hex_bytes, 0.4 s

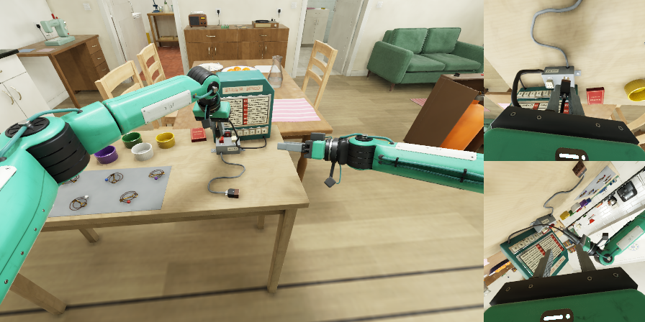R 131 379 534, -87 21 45, -49 -45 -74, 47. L -84 398 656, 10 93 34, -98 4 19, 17. Camera 523, 0 64 77, 100 0 0

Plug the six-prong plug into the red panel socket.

8008018027FF8008009276BF85194B6756175F6FFE
